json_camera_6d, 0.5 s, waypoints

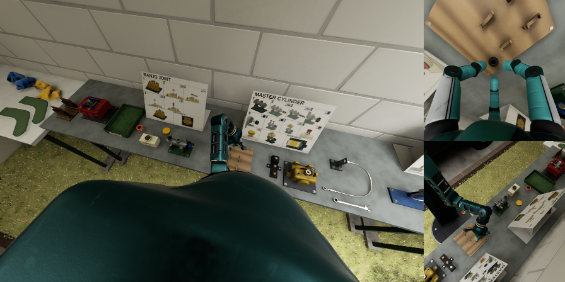R 105 26 825, 0 49 87, -100 4 -3, 35, tips 0 -26 153, 22 13 153, -22 13 153. Base. Camera 801, 0 -49 -87
{"arm": {"position": [0.105, 0.026, 0.825], "rotation": [0.048, 0.871, -0.488, -0.999, 0.040, -0.027], "gripper": 0.035, "thumb": [0.000, -0.026, 0.153], "index": [0.022, 0.013, 0.153], "middle": [-0.022, 0.013, 0.153]}, "base": [0.000, 0.000, 0.000]}

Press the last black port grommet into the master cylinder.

{"arm": {"position": [0.105, 0.032, 0.838], "rotation": [0.047, 0.872, -0.488, -0.999, 0.043, -0.019], "gripper": 0.034, "thumb": [0.000, -0.026, 0.153], "index": [0.022, 0.013, 0.153], "middle": [-0.022, 0.013, 0.153]}, "base": [0.000, 0.000, 0.000]}
